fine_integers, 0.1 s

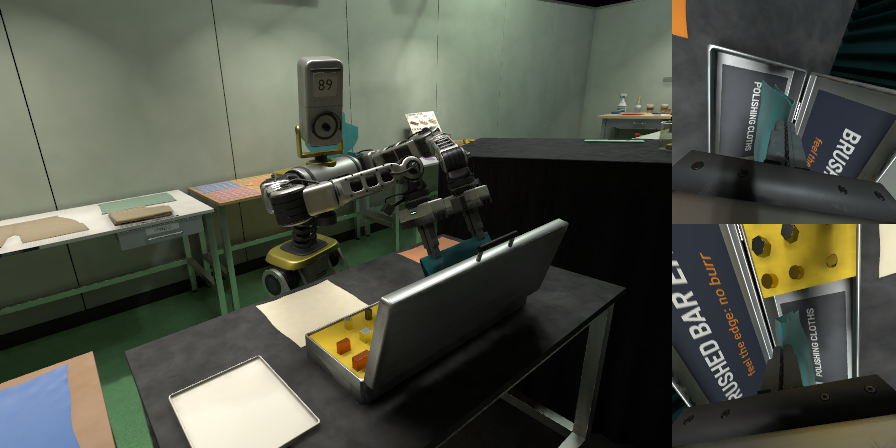R 537 -198 189, 40 -12 -91, -88 25 -41, 2. L 585 -34 190, 40 -12 -91, 88 -25 42, 2. Base. Camera 895 -1012 557, -59 74 -31, 79 61 -6
53657,-19794,18912,-17134,22735,-4945,209,58487,-3352,18978,22156,16730,3612,219,0,0,0

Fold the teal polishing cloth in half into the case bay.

56494,-20592,17885,-16883,22409,-5464,0,61254,-4078,17951,21795,16453,4005,0,-3,1,1
